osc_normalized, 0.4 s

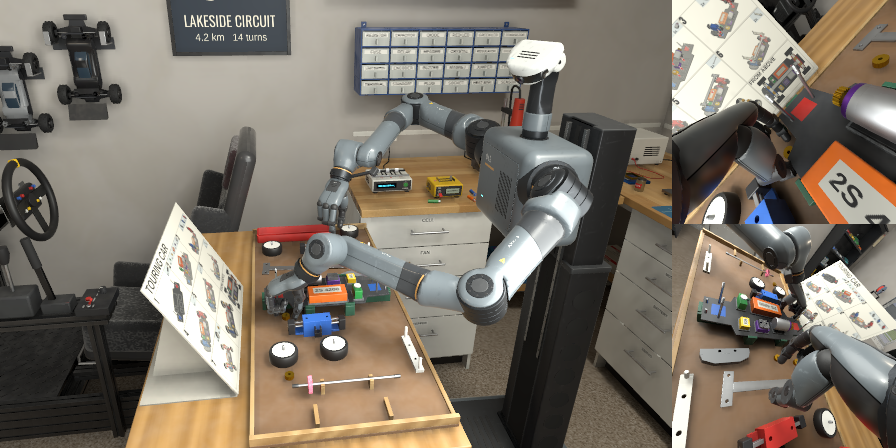R 533 -135 135, 0 0 -100, 58 82 0, 23, tips 17 19 124, 26 74 125, 6 44 75, -13 40 66. L 685 130 28, 0 0 -100, -98 22 0, 18, tips 17 -22 124, 26 -70 125, 6 -44 74, -13 -40 67. Base. Camera 670 1166 737, -10 -91 -41, -99 10 1

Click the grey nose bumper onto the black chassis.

[0.000, 0.000, 0.000, 0.000, 0.000, 0.000, 0.51, 0.000, 0.000, 0.000, 0.000, 0.000, 0.000, 0.000, 0.000, 0.000, 0.000, 0.000, 0.000, -0.003, 0.001, -0.009, 0.000, 0.000, 0.000, 0.68, -0.002, -0.024, 0.000, 0.000, 0.023, -0.001, 0.000, 0.000, 0.000, 0.000, 0.000, 0.000, 0.000, 0.000, 0.000]
